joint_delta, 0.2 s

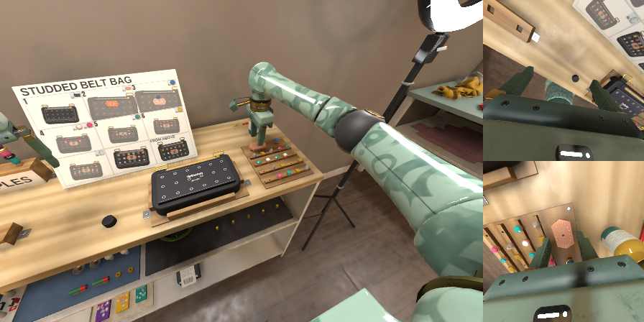R joints 89 30 -66 59 114 -122 -23, 645 -277 897, 0 1 -100, 100 -1 0, 49. L joints 104 47 -73 84 143 -139 111, 563 309 1021, 0 0 -100, 35 -94 0, 110. Torso joints 244. Base. Camera 183 -30 1281, 67 -27 -70, -37 -93 0

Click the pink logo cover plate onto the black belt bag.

R500501500500500500499500 B500500500
